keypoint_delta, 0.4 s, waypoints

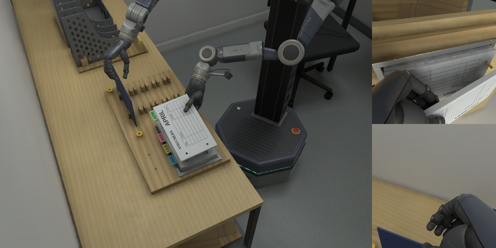R -278 880 1015, 11 88 -47, -90 -11 -42, 19, tips 15 30 124, 21 64 126, 4 64 125, -12 64 121, -27 66 109. L -32 961 899, -48 -6 -87, 2 -100 6, 4, tips 15 -34 125, 21 -55 125, 4 -53 125, -12 -53 120, -27 -53 109. Base. Camera 1843, -3 75 66, 100 3 0

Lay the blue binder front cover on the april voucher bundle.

R500538500492499495509502504t500505500i500494500m500495500r500496500l500496500 L504516497496503501496494502t496483494i499510496m500505498r500500500l500500500 B500500500
